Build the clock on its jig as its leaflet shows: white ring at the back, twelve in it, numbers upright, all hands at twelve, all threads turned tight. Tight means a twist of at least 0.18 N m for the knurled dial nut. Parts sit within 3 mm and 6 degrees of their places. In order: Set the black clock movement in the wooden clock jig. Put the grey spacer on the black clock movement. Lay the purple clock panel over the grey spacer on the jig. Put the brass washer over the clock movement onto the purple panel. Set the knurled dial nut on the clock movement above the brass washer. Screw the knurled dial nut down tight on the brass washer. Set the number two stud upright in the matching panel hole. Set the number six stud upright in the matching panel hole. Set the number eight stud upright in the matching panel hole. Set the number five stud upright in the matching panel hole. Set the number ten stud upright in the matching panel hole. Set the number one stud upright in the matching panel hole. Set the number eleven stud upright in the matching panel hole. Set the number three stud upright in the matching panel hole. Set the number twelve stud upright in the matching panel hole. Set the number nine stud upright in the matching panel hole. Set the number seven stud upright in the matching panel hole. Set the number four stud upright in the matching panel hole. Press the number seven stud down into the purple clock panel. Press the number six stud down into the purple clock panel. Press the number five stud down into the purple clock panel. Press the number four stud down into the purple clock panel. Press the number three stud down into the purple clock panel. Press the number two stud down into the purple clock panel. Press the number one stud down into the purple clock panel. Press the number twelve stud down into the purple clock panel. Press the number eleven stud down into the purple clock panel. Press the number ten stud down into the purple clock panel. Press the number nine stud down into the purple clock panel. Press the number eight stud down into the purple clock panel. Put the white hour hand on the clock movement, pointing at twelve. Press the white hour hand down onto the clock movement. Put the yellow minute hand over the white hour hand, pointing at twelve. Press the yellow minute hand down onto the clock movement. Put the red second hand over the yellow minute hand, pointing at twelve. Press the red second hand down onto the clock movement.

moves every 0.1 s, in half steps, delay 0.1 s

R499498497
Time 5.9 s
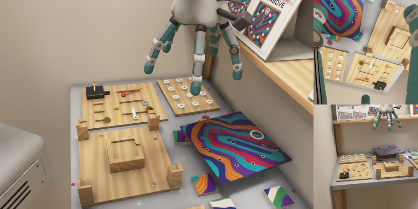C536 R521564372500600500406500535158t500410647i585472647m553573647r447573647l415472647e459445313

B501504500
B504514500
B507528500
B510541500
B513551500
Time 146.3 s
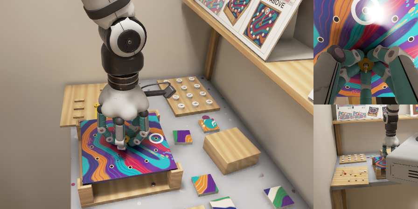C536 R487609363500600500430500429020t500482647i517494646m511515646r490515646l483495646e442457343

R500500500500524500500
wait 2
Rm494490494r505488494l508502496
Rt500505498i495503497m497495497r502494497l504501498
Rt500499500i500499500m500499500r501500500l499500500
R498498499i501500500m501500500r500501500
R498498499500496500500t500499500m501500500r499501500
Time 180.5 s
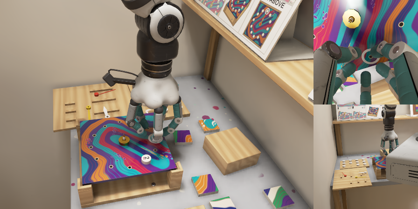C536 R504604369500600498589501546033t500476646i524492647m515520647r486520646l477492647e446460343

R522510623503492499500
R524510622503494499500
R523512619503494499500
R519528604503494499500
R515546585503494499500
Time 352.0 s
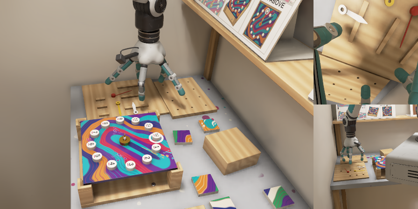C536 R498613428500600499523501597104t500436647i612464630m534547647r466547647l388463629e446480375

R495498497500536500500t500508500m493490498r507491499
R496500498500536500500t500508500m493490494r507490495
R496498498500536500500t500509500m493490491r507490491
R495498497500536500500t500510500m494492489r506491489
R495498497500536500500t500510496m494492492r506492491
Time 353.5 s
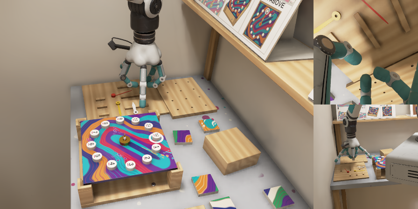C536 R495613427500600500595500530025t500478633i612464630m511516633r488516633l388463629e444479374

R495498497500536500500t500501500m501501500r500501500
R495498497500536500500t500502500m501501500r500500501
R496500498500536500500
R496500498500536500500
R495498497500536500500
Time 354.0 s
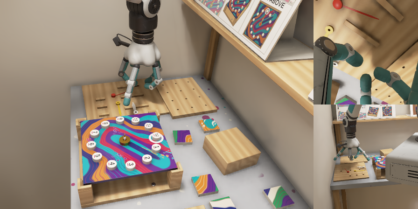C536 R494613427500600500600500496024t500480632i612464630m512516632r489516633l388463629e444478374

R495498496500536500500
R495498496500538500500
R495498497500538500500
R495498497501536498500
R496498498501536498500
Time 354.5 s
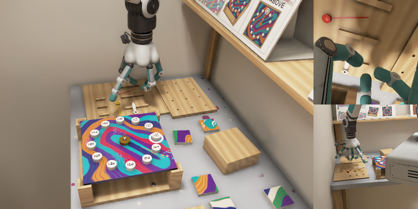C536 R493613426500600500593500462023t500480632i612464630m512516632r489516633l388463629e444478374

R496498498500536500500
R495500497500536500500
R495500497500536500500
R493498501500536500500
R489498506500534500500
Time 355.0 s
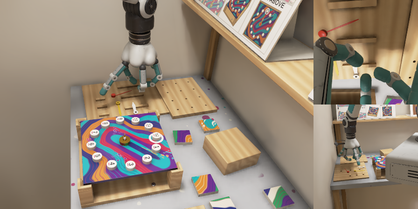C536 R492613426500600500574500433023t500480632i612464630m512516632r489516633l388463629e443477374

R487502509500524500500
R488508512
R490512511500502500500
R493516506
R497512501
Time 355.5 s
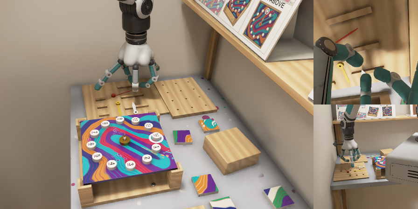C536 R489615429500600499561500421023t500480632i612464630m512516632r489516633l388463629e442479376

R499508497
hold
R499500497
hold
hold
R499490493500480500500
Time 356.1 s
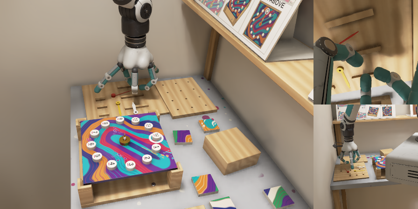C536 R489617429500600500561500421023t500480632i612464630m512516632r489516633l388463629e443480377

R496482485500458500500
R494474480502436501500
R492468474502420501500
R491466472500414500500
R491464472500412500500
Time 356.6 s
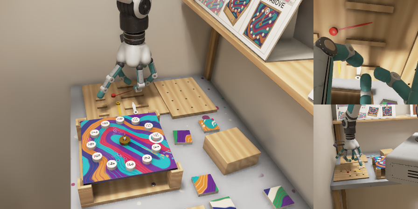C536 R488613425500600500589500455023t500480632i612464630m512516632r489516633l388463629e441475374

R493464472500412500500
R493466472500412500500
R493466472498412499500
R493466472498412499500
R491466472499412502500
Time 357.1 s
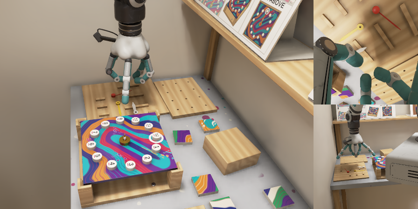C536 R486604418500600500594499535023t500480632i612464630m512516632r489516633l388463629e437467367

R491466472499412502500
R493464472500412500500
R494466471500412500500
R492466470500412500500
R493466472500412500500
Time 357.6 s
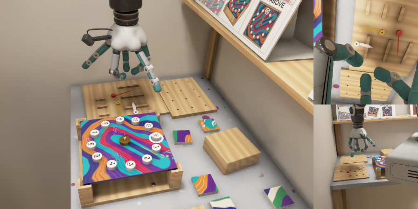C536 R484595411500600500538500593023t500480632i612464630m512516632r489516633l388463629e433459361

R493466472498412499500
R491466472498412499500
R491466472500412500500
R493466472500414500500
R495472478500428500500
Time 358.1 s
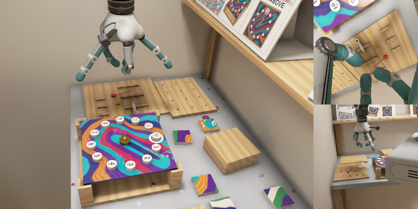C536 R482586404500600500458500591023t500480632i612464630m512516632r489516633l388463629e428453353

R495478482499446502500
R496488489499470502500
hold
hold
hold
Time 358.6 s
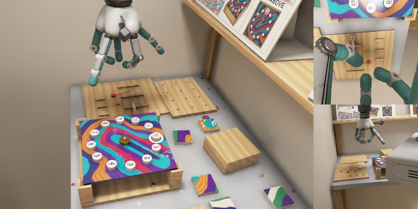C536 R481581400500600500425500566023t500480632i612464630m512516632r489516633l388463629e425450350

Rt500502502i497501503m500499502r500500501l503501504
Rt500513505i480508515m499500510r500502509l521509517
Rt500529504i446521527m503505518r499504517l554522527
Rt500540495i427528523m501503518r497508519l573530523
Ri434524511m502503512r498507512l565526510
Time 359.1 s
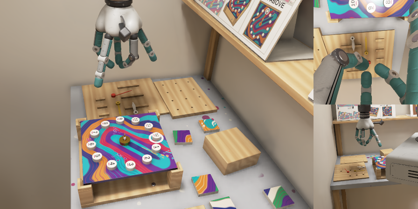C536 R481581400499600500425500566017t500501639i580476651m514520647r487520647l420477651e425450350

Rm499499505r502500504
Ri482506498m499499501l519507498
Rt500501500i498501499m498498499r503496499l508502498
Rt500494506i494501493m497495492r503494492l513502490
Rt500487510i493500477m498496477r501495476l507497476
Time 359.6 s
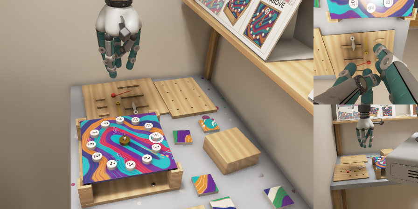C536 R481581400499600500425500566032t500524631i528495656m514520655r488522654l474498655e425450350

Rt500485510i495498459m501500461r496501461l499494461
Rt500480512i505495461m505507463r495505466l492493467
Rt500483510i508496479
Rt500491505r498504493l495498494
Rt500497501i503499497m502503497r498503497l496499497
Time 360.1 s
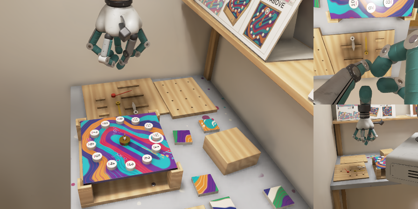C536 R481581400499600500425500566018t500502645i523493611m515520610r485520612l477492612e425450350

Ri502499497r499502496l498499496
R500504500500498500500
R501516503500496500500
R505536509501490498500
R508562517501482498500
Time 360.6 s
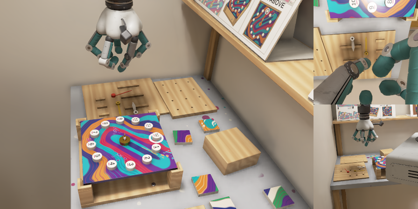C536 R482584401500600500423500564020t500500646i526492608m516522608r484522608l475491608e426451351

R507582523500476500500
R508596526500472500500
R510596527500472500500
R509590524501474498500
R507570519501480498500
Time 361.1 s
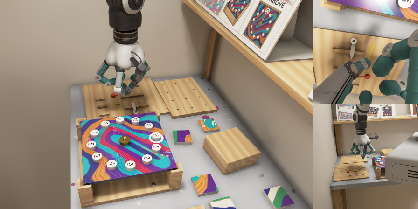C536 R484608408499600499411500545020t500500646i526492608m516522608r484522608l475491608e437464363

R504546511503486499500
R502524505
R500508500501498498500
hold
hold
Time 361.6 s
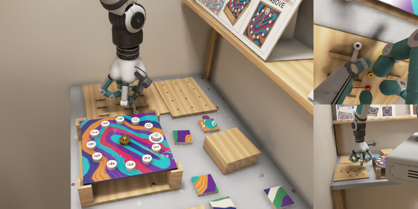C536 R485617410500600500407500537020t500500646i526492608m516522608r484522608l475491608e442472369

hold
R498504499
R498512499
R498520499
R500522500
R499520497
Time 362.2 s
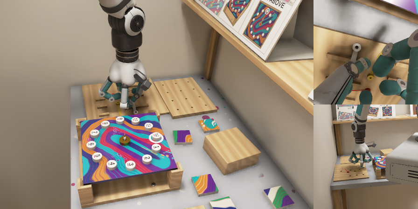C536 R485620411500600500407500537020t500500646i526492608m516522608r484522608l475491608e443473370

R501514498
R506506501
R512502503
R518498504
R521498503
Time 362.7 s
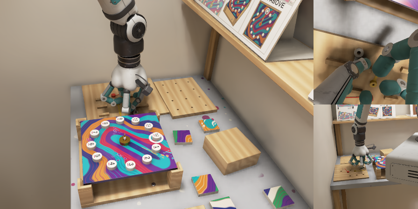C536 R486623411500600500407500537021t500500646i526492608m516522608r484522608l475491608e445476371

R522498506
R522498506
R522498506
R520498505
R518498504
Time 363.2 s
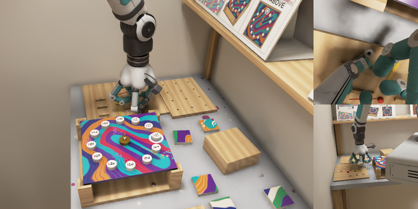C536 R492623413500600500407500537020t500500646i526492608m516522608r484522608l475491608e447479371

R516498503
R508494502
R501486498
R493476492
R486470487
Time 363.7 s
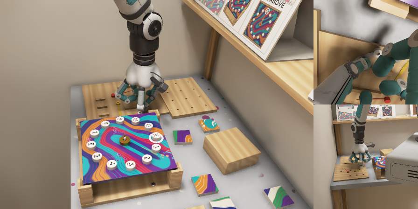C536 R496622414500600500407500537020t500500646i526492608m516522608r484522608l475491608e448479371

R481470480
R476476476
R481482480
R488488488
R494494493
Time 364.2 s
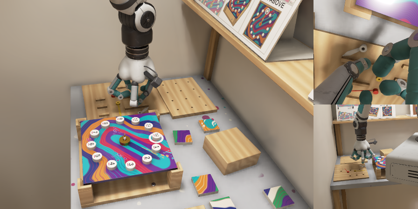C536 R491616409501600500407501537020t500500646i526492608m516522608r484522608l475491608e444472367

hold
hold
hold
R504500497500512500500
R506502496500528500500
R511502496502544501500
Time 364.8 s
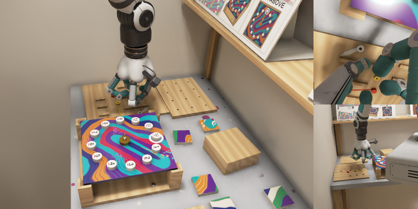C536 R491615409500600500408500540020t500500646i526492608m516522608r484522608l475491608e444472367

R512502497502554501500
R512502497500550500500
R508500497500536500500
R504500497500518500500
hold
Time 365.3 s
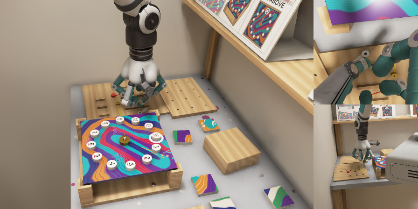C536 R494616408500600500432500573020t500500646i526492608m516522608r484522608l475491608e446473367

R498498499
R498498499500500500500
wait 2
R498506499
R498514499
R498520499
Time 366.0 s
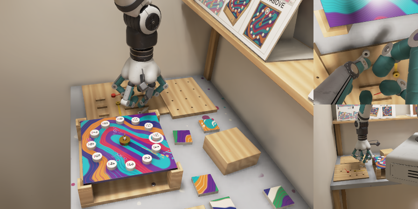C536 R494617408500600500434500575020t500500646i526492608m516522608r484522608l475491608e446474367

R498522499
R498520499
R498514499
R500506500
Rt500499501
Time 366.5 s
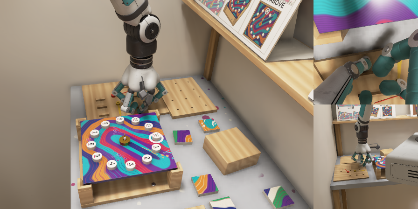C536 R494622408500600500434500575021t500501645i526492608m516522608r484522608l475491608e448477369

R504504506t500499501
R507504512
R515504516t500497502
R518502517t500495503
R522502519t500494504
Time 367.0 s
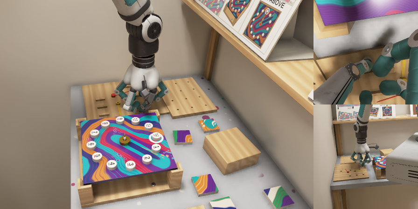C536 R496622410500600500434500575023t500504644i526492608m516522608r484522608l475491608e449479370

R522502519t500493504
R523502517t500493504
R523504517t500492504
R517504519t500492504
R511504523
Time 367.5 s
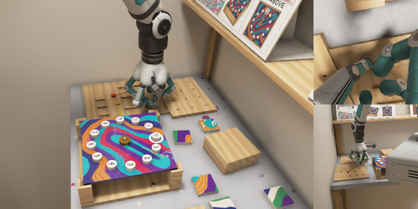C536 R502622416500600500434500575022t500503645i526492608m516522608r484522608l475491608e451483371

R502504528t500492505
R495506529t500493504
R491508529
R491510529t500494503
R489510528t500494503
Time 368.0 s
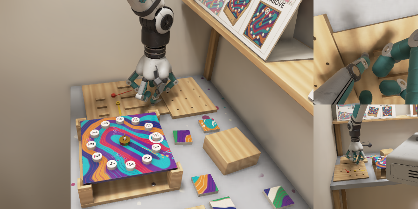C536 R503621423500600500434500575022t500498648i526492608m516522608r484522608l475491608e450486374

R489510528
R490512531t500497501
R490512531t500500499
R491512524t500499500
R491512518t500499500
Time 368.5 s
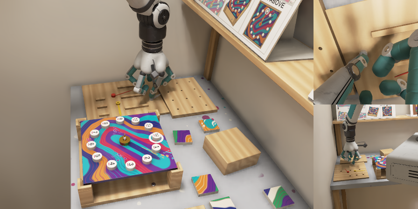C536 R501621431500600500434501575024t500495649i526492608m516522608r484522608l475491608e449489378

R493510510t500501499
Rt500502499
R496502498t500502499
R495488497
R496470498
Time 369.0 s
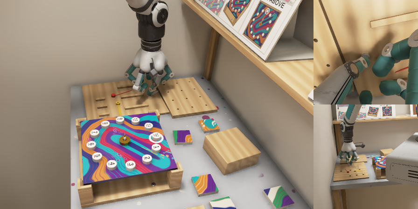C536 R500621434500600500434500575021t500499647i526492608m516522608r484522608l475491608e448490379

R499454497t500501499
R500458496
R499472497t500501500
R498486499
hold
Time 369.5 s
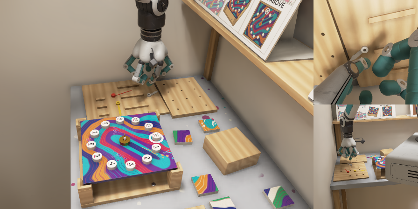C536 R500613433500600500434500575021t500500646i526492608m516522608r484522608l475491608e446484377

hold
hold
Rt500495502i502500505m500501504r500500504l498500505
Rt500479507i516495524m505508521r494507521l484495525
Rt500445509i549484535m519527537r480527537l453485536
Rt500425500i572476520m529540533r471540533l424475518
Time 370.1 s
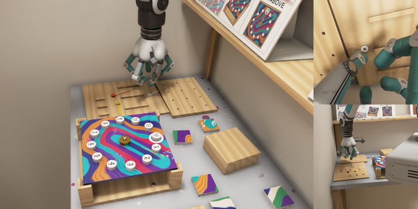C536 R500613433500600500434500575036t500486652i534489625m519526623r481526623l466489626e446484377

Rt500436492i568478497m530541515r470542515l437480501
Ri541487485l463488488
Rt500486494l486496491
Rt500495498i505498496m503504499l491497493
hold
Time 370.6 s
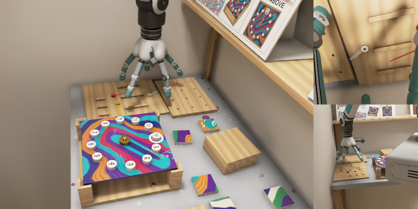C536 R500613433500600500434500575158t500411647i609465633m552572647r448572647l393465634e446484377

Rt500502500m500499500r500499500l496499497
R500498496t500510500m497496500r503496500
R502498492t500513500m495493500r505494500
R503498484500506500500t500511500m494492500r506492500
R505498476500516500500t500507500m494492500r506492500
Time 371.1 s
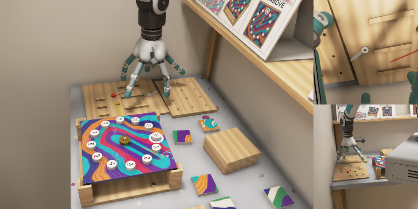C536 R500613432500600500434500575146t500421647i613463629m548567647r452567647l387464629e446484377

R506498478500528500500t500505500m494492500r506492500
R503498484500538500500t500504500m494491500r506492500
R501500489500544500500t500505500m494491500r506491500
R501500494500546500500t500506500m494491500r506491500
R499498497500546500500t500507500m493491500r507491500
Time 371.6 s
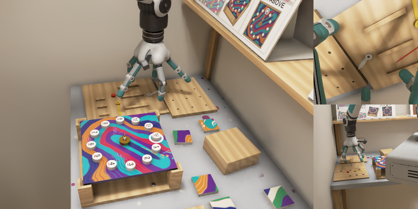C536 R501613428500600500461500592119t500430647i613463629m539554647r461554647l387464629e447482375

R499498497500546500500t500507500m493491500r507491500
R498498499500546500500t500507500m493491500r507491500
R498498499500546500500t500508500m493491500r507490500
R498498499500546500500t500508499m493490498r507490498
R499498497500546500500t500508500m493490494r507490494
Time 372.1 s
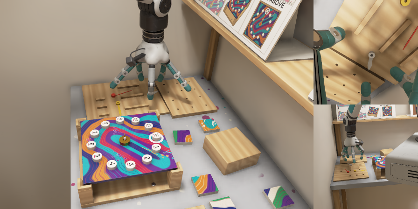C536 R501613428500600500504500600088t500442647i613463629m529540647r471540647l387464629e447482375

R499498497500544500500t500509500m493490491r507491491
R499498497500544500500t500510500m494491489r506491489
R498498499500546500500t500511496m494492491r506492491
R498498499500546500500t500511492m494492495r506492495
R498498499500546500500t500511489m494492498r506492498
